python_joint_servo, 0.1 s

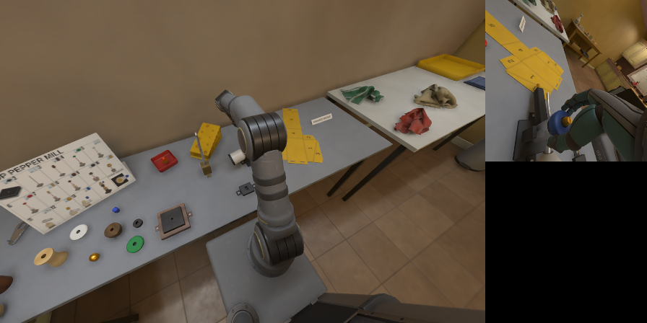R joints 8 29 1 84 -30 90 132, 452 -141 124, 0 0 -100, -67 -74 0, 47, tips 12 9 105, 20 69 106, 5 70 105. Torso joints 353. Base. Head -26 52. Camera 8 126 638, 56 -27 -79, -44 -90 0
arm.servo_j([0.138, 0.514, 0.024, 1.465, -0.522, 1.573, 2.302])
arm.gripper.move(0.047)
arm.move_thumb(0.012, 0.009, 0.105)
arm.move_index(0.020, 0.069, 0.106)
arm.move_middle(0.005, 0.070, 0.105)
torso.move(0.353)
base.move(0.000, 0.000, 0.000)
head.move(-0.455, 0.904)

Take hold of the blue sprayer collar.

arm.servo_j([0.150, 0.280, 0.071, 1.803, -0.725, 1.188, 1.924])
arm.move_thumb(0.013, 0.009, 0.105)
arm.move_middle(0.005, 0.069, 0.105)
head.move(-0.452, 0.904)
